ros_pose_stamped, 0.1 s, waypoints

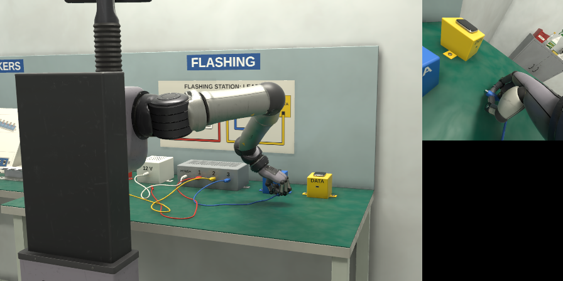R 532 -312 22, 27 -3 -96, -13 -99 0, 0, tips 11 31 89, 16 45 92, 5 36 58, -8 32 49. Base. Camera -1025 -708 452, 92 37 -15, 37 -93 -2
pose: {position: {x: 0.5319, y: -0.3117, z: 0.0222}, orientation: {x: 0.989, y: -0.065, z: 0.135, w: 0.008}}
gripper: {position: 0.0000}
thumb: {thumb_x: 0.0115, thumb_y: 0.0313, thumb_z: 0.0891}
index: {index_x: 0.0159, index_y: 0.0447, index_z: 0.0916}
middle: {middle_x: 0.0052, middle_y: 0.0364, middle_z: 0.0577}
ring: {ring_x: -0.0082, ring_y: 0.0319, ring_z: 0.0494}
base: {forward: 0.0000, left: 0.0000, turn_left: 0.000}

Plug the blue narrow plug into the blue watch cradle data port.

pose: {position: {x: 0.5298, y: -0.3185, z: -0.0016}, orientation: {x: 0.988, y: -0.058, z: 0.136, w: 0.054}}
thumb: {thumb_x: 0.0178, thumb_y: 0.0522, thumb_z: 0.0744}
index: {index_x: 0.0213, index_y: 0.0235, index_z: 0.0725}
middle: {middle_x: 0.0051, middle_y: 0.0365, middle_z: 0.0577}
ring: {ring_x: -0.0082, ring_y: 0.0318, ring_z: 0.0493}
base: {forward: -0.0001, left: 0.0000, turn_left: 0.000}
